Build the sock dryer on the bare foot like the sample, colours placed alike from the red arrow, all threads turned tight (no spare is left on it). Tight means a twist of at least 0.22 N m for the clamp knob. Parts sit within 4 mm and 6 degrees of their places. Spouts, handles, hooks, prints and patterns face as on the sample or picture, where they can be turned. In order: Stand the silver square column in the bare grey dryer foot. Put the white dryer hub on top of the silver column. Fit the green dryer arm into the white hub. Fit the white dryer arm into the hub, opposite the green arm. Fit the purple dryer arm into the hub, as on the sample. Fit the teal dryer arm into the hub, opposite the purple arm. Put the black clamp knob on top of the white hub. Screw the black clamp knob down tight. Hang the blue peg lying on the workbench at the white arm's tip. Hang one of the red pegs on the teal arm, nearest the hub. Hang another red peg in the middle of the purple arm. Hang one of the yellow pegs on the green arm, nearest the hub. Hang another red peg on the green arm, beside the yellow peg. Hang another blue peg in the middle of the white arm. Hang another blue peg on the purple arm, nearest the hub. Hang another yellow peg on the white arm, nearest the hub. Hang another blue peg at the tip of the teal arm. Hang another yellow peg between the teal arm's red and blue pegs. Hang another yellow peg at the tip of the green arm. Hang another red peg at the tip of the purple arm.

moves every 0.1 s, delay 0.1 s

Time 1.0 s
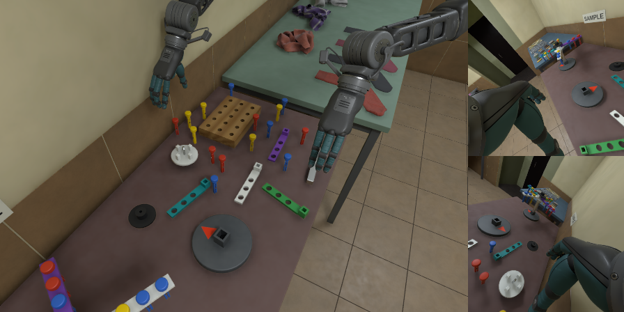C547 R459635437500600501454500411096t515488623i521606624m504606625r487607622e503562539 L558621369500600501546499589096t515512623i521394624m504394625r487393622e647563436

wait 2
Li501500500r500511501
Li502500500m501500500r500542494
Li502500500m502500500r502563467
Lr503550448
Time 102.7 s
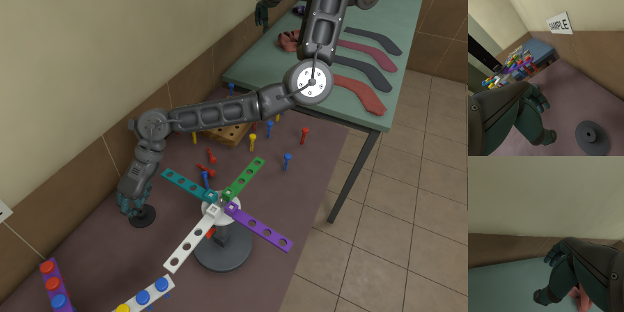C547 R534638567500600500469500595059t515509624i521584625m504584625r488585622e631601562 L443666359499600501546500589045t515483624i524423625m506423625r490460566e541595396

L483550523
L488542516
L494531509
L499517503
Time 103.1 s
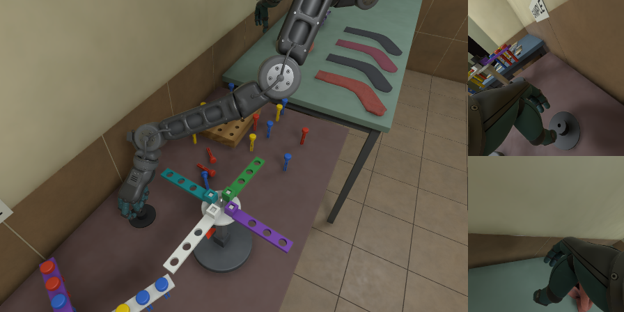C547 R534638567500600500469500595059t515509624i521584625m504584625r488585622e631601562 L437684367499600501545500589045t515483624i524423625m506423625r490460566e528596406

L499507500
hold
hold
L501500500
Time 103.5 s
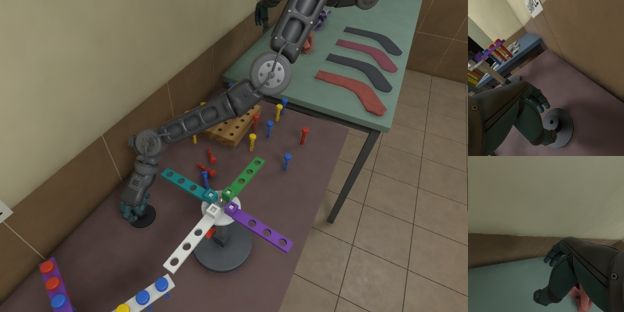C547 R534638567500600500469500595059t515509624i521584625m504584625r488585622e630601562 L436687367499600500545500589045t515483624i524423625m506423625r490460566e527596407

L501500500500500499500
hold
hold
L500506501
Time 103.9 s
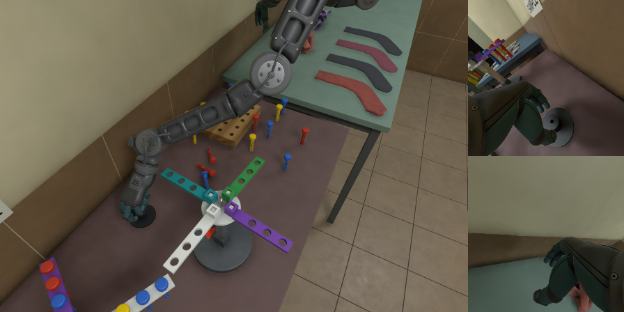C547 R534638567500600500469500595059t515509624i521584625m504584625r488585622e631601562 L437687367500600501545500589045t515483624i524423625m506423625r490460566e526596407

L501512501
L500515502
L500513501
L500508501
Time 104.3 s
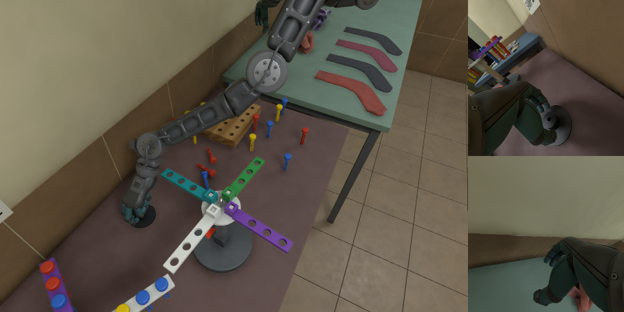C547 R534638567500600500469500595059t515509624i521584625m504584625r488585622e631601562 L437692367500600501545499589045t515483624i524423625m506423625r490460566e522595410

hold
hold
Lt500494500i500506500m500505500
Lt500488500i500512500m500511500
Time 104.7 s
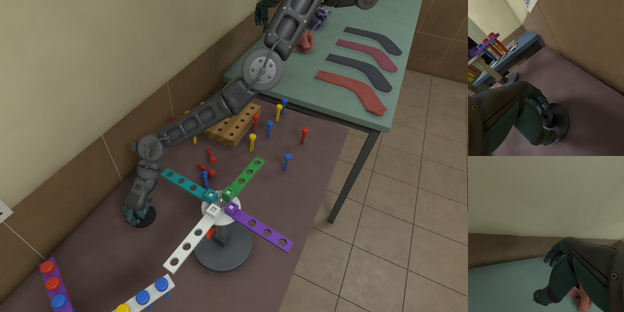C547 R534638567500600500469500595059t515509624i521584625m504584625r488585622e631601562 L437693367500600501545500589042t515482624i524425625m506424625r490460566e522595410

Li500511500m500511500
Lt500498500i499501500m500501500
Lt501493498i499502499m500501499r500500498
Lt502485496i499505498m500504498r500500497
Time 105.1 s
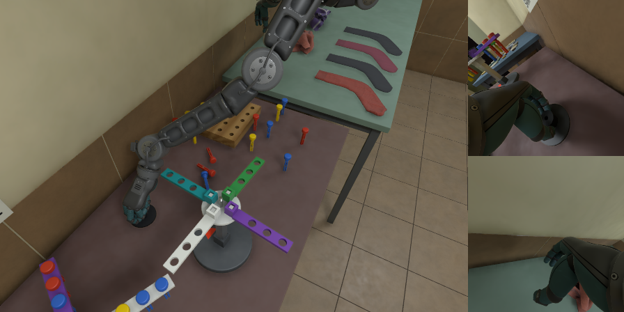C547 R534638567500600500469500595059t515509624i521584625m504584625r488585622e631601562 L437693367500600501545500589029t515475624i524431625m506430625r490460565e522595410

Lt502484496i499508498m500507498
Lt501484496i499509498m500509497r500500497
Li499510498r500500497
hold
